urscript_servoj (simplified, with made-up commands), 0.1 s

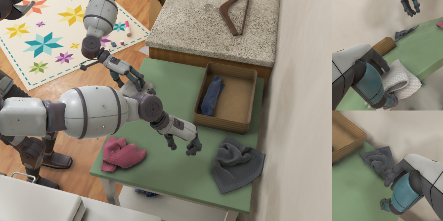R joints 137 39 -124 88 -107 42 -124, 901 -210 120, 0 0 -100, 100 9 0, 34, tips 21 31 153, 30 85 154, 6 85 154. L joints 112 55 -121 137 -9 -71 104, 602 124 23, 43 -8 -90, -89 16 -43, 68, tips 21 -14 153, 30 -102 155, 6 -102 155. Torso joints 406. Camera 1004 -855 1079, -16 63 -76, 97 23 -1
right: servoj([2.3848, 0.6819, -2.1714, 1.5321, -1.8736, 0.7244, -2.1560])
right: rq_move(183)
right: set_thumb([0.021, 0.031, 0.153])
right: set_index([0.030, 0.085, 0.154])
right: set_middle([0.006, 0.085, 0.154])
left: servoj([1.9525, 0.9645, -2.1113, 2.3913, -0.1609, -1.2362, 1.8197])
left: rq_move(108)
left: set_thumb([0.021, -0.014, 0.153])
left: set_index([0.030, -0.102, 0.155])
left: set_middle([0.006, -0.102, 0.155])
set_torso([0.406])

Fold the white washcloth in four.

right: set_thumb([0.021, 0.030, 0.153])
right: set_index([0.030, 0.084, 0.154])
left: servoj([1.9595, 0.9692, -2.1047, 2.3993, -0.1486, -1.2371, 1.8121])
left: rq_move(119)
left: set_thumb([0.021, -0.018, 0.153])
left: set_index([0.030, -0.100, 0.155])
left: set_middle([0.006, -0.101, 0.155])
